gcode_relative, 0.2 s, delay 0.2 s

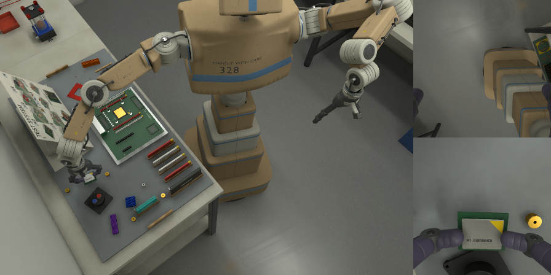R 264 -698 53, 0 0 -100, -23 97 0, 35, tips 0 -26 130, 0 26 131. L 369 254 360, 0 0 -100, 0 -100 0, 126, tips 0 75 146, 0 -74 147. Base. Camera 879 -328 1388, -46 10 -88, 22 97 0

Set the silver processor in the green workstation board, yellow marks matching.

T1 G91 G1 X11.1 Y36.3 Z9.5 A-0.1 B-0.2 C-6.9 S20.7
